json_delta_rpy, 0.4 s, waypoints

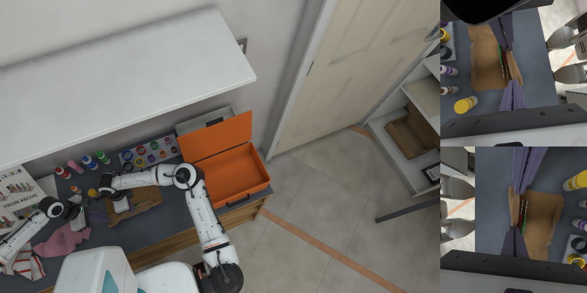R 439 21 68, -13 0 -99, 99 -1 -13, 3. L 439 132 66, -13 -35 -93, -99 1 14, 2. Base. Camera 63 -234 1281, 38 -15 -91, -38 -93 -1

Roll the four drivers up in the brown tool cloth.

{"right": {"position": {"x": 11.5, "y": 0.1, "z": -2.0}, "rotation": {"roll": 0.0, "pitch": 3.8, "yaw": 0.0}, "grip": 0.03}, "left": {"position": {"x": 11.8, "y": -1.3, "z": -2.3}, "rotation": {"roll": 0.2, "pitch": 3.6, "yaw": -0.1}}, "base": {"forward": -0.1, "left": 0.0, "turn_left": 0.0}}
